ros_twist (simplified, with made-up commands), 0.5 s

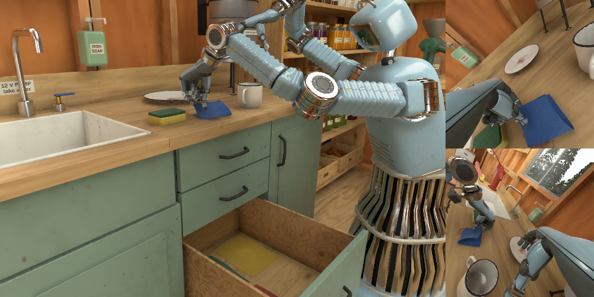R 589 -137 1073, 0 0 -100, 100 0 0, 108, tips 16 23 126, 25 155 127, 7 155 127, -11 156 122, -28 156 103. L 754 40 916, -11 13 -99, -64 75 17, 1, tips 18 -69 128, 17 -103 129, 7 -70 77, -9 -63 67, -21 -61 58. Camera 708 1047 1113, -3 -95 -32, -100 3 0

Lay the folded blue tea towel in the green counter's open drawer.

right_twist: {linear: {x: 0.000, y: 0.000, z: 0.000}, angular: {x: 0.00, y: 0.00, z: 0.00}}
right_gripper: {position: 0.108}
right_thumb: {thumb_x: 0.000, thumb_y: 0.000, thumb_z: 0.000}
right_index: {index_x: 0.000, index_y: 0.000, index_z: 0.000}
right_middle: {middle_x: 0.000, middle_y: 0.000, middle_z: 0.000}
right_ring: {ring_x: 0.000, ring_y: 0.000, ring_z: 0.000}
right_little: {little_x: 0.000, little_y: 0.000, little_z: 0.000}
left_twist: {linear: {x: 0.004, y: -0.011, z: 0.017}, angular: {x: -0.09, y: -0.06, z: 0.00}}
left_gripper: {position: 0.032}
left_thumb: {thumb_x: -0.001, thumb_y: 0.024, thumb_z: -0.002}
left_index: {index_x: 0.000, index_y: -0.022, index_z: -0.002}
left_middle: {middle_x: 0.000, middle_y: -0.001, middle_z: 0.004}
left_ring: {ring_x: 0.000, ring_y: 0.000, ring_z: 0.007}
left_little: {little_x: 0.000, little_y: 0.000, little_z: 0.006}
